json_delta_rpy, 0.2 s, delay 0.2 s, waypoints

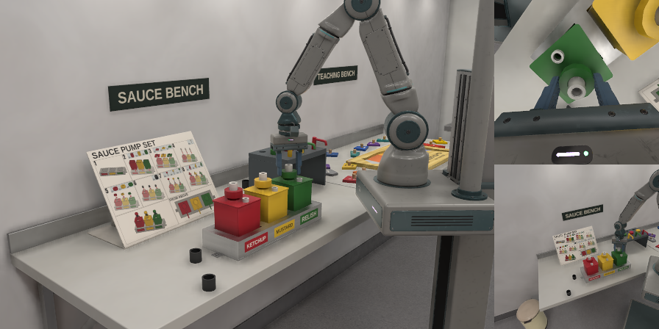R 394 -89 166, -1 0 -100, 98 20 -1, 51. Base. Camera 508 1374 564, 1 -97 -25, -100 -1 -1

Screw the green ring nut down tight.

{"arm": {"position": {"x": 0.6, "y": -0.4, "z": 0.4}, "rotation": {"roll": 0.1, "pitch": -0.5, "yaw": -6.0}, "grip": 0.38}}
